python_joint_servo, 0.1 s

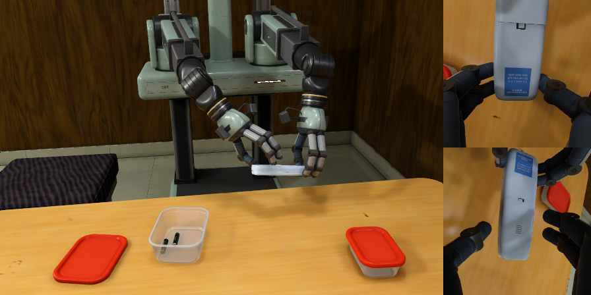R joints -8 82 117 41 -58 -42, 664 51 140, 35 61 -71, 68 35 64, 59, tips 0 -39 145, 12 37 146, -12 38 146. L joints 2 85 117 12 -68 6, 657 145 112, 30 -18 -94, -94 -21 -26, 41, tips 0 29 144, 12 -30 146, -12 -29 146. Torso joints 421. Camera 1558 -99 536, -93 5 -37, 7 100 -4
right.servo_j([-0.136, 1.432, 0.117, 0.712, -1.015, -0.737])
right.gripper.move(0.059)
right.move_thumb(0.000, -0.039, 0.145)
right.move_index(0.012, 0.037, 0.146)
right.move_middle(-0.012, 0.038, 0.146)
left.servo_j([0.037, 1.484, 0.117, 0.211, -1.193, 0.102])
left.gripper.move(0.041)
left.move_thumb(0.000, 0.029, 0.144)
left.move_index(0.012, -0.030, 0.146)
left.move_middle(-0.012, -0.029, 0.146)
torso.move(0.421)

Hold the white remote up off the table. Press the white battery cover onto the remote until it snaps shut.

right.servo_j([-0.134, 1.380, 0.092, 0.818, -0.835, -0.961])
right.move_thumb(0.000, -0.039, 0.146)
right.move_middle(-0.012, 0.038, 0.147)
left.servo_j([0.051, 1.505, 0.163, 0.234, -1.411, 0.100])
left.gripper.move(0.026)
left.move_thumb(0.000, -0.012, 0.124)
left.move_index(0.012, 0.004, 0.133)
left.move_middle(-0.012, 0.002, 0.135)
